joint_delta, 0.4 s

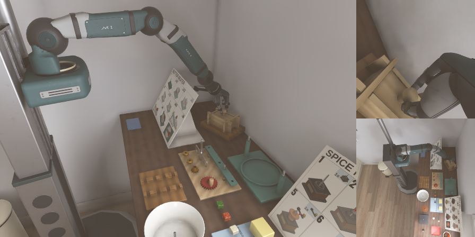R joints 0 80 62 -3 -19, 773 9 896, 9 -20 -98, 96 27 4, 12, tips 15 28 124, 15 64 125, 6 45 63. Torso joints 848. Base. Camera 115 -851 1456, 36 79 -50, 91 -42 -2

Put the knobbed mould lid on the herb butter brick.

R500501501498500497t500499500i500499500m500500500 B500500500
